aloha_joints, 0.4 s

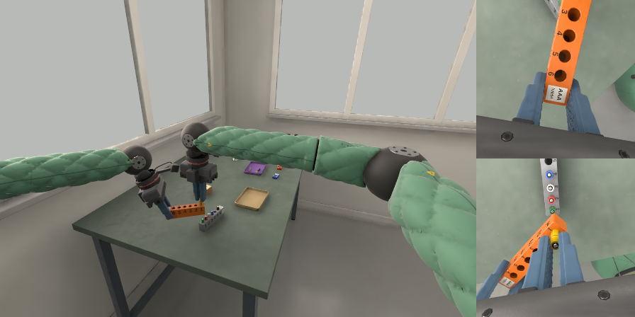R joints 95 3 -89 82 -86 91 -89, 750 257 144, 0 0 -100, -21 -98 0, 9. L joints 102 70 -104 115 100 -67 -24, 710 354 98, 14 -31 -94, -92 -39 0, 23. Torso joints 545. Camera 154 23 541, 91 16 -38, 18 -98 0
[1.788, 1.215, -1.813, 2.002, 1.751, -1.177, -0.423, 0.21, 1.655, 0.049, -1.553, 1.432, -1.501, 1.595, -1.547, 0.08, 0.545]

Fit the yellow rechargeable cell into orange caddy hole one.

[1.788, 1.216, -1.813, 2.002, 1.751, -1.176, -0.422, 0.00, 1.647, 0.049, -1.560, 1.432, -1.509, 1.588, -1.547, 0.00, 0.545]
